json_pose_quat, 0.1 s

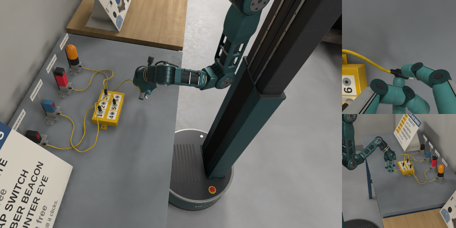R 363 -31 57, 6 -24 -97, -72 67 -21, 19, tips 0 29 106, 11 6 152, -11 6 151. Base. Camera 409 663 856, -16 -58 -80, -99 10 12
{"arm": {"position": [0.363, -0.031, 0.057], "rotation": [0.020, 0.390, -0.912, 0.122], "gripper": 0.019, "thumb": [0.000, 0.029, 0.106], "index": [0.011, 0.006, 0.152], "middle": [-0.011, 0.006, 0.151]}, "base": [0.000, 0.000, 0.000]}

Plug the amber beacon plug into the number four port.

{"arm": {"position": [0.401, 0.001, 0.067], "rotation": [-0.038, 0.376, -0.893, 0.244], "gripper": 0.004, "index": [-0.005, -0.003, 0.142], "middle": [0.007, -0.003, 0.139]}}
